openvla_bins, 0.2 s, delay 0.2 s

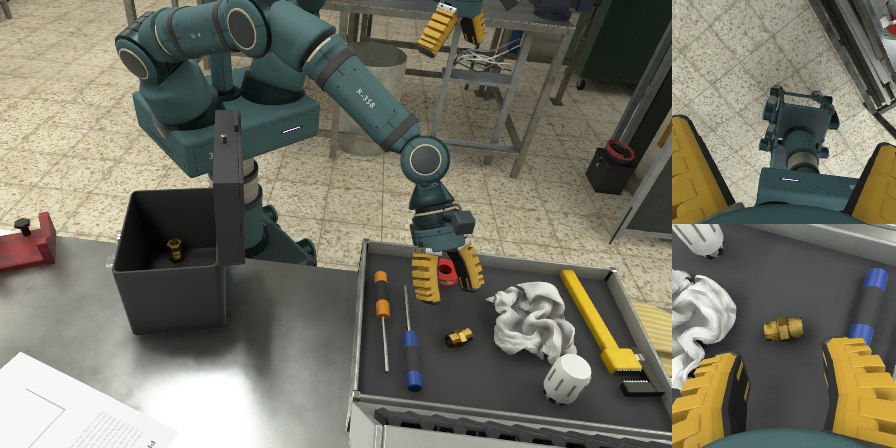R 171 98 709, 21 98 4, -91 21 -36, 50. L 204 -312 841, -7 76 64, -77 37 -52, 87. Camera 1537, 7 -76 -64

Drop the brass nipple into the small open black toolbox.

130 137 129 126 127 127 143 128 128 128 128 128 128 254
